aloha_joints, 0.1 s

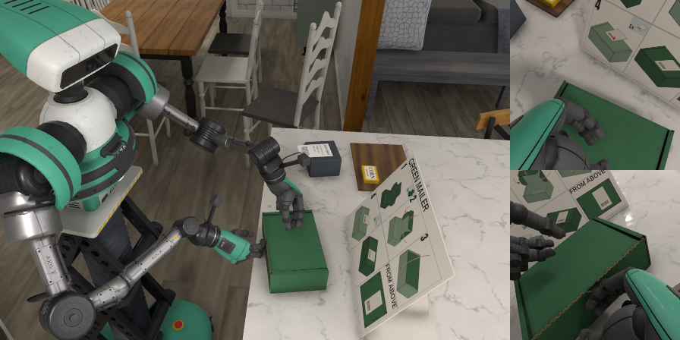R joints 24 33 -63 115 -6 -56 134, 436 38 61, 32 78 -54, 83 -50 -23, 23, tips 15 27 125, 23 65 125, 6 67 125, -10 41 66, -22 39 60. L joints 44 18 -41 95 28 -99 120, 537 45 139, 17 -60 -78, -38 -77 51, 25, tips 15 -27 124, 23 -66 125, 6 -67 125, -10 -40 66, -21 -39 60. Torso joints 404. Base. Camera 629 -768 961, -18 77 -62, 97 23 0
[0.768, 0.309, -0.723, 1.659, 0.494, -1.733, 2.088, 0.26, 0.015, -0.027, 0.124, 0.023, -0.066, 0.125, 0.006, -0.067, 0.125, -0.010, -0.040, 0.066, -0.021, -0.039, 0.060, 0.415, 0.577, -1.097, 2.002, -0.109, -0.977, 2.346, 0.24, 0.015, 0.027, 0.125, 0.023, 0.065, 0.125, 0.006, 0.067, 0.125, -0.010, 0.041, 0.066, -0.022, 0.039, 0.060, 0.404, 0.000, 0.000, 0.000]

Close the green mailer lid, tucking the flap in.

[0.768, 0.309, -0.723, 1.658, 0.494, -1.732, 2.087, 0.26, 0.015, -0.027, 0.124, 0.023, -0.066, 0.125, 0.006, -0.067, 0.125, -0.010, -0.040, 0.066, -0.021, -0.039, 0.060, 0.445, 0.539, -1.090, 1.948, -0.084, -0.966, 2.325, 0.25, 0.015, 0.027, 0.124, 0.024, 0.067, 0.125, 0.006, 0.067, 0.126, -0.010, 0.041, 0.066, -0.021, 0.039, 0.060, 0.404, 0.000, 0.000, 0.000]
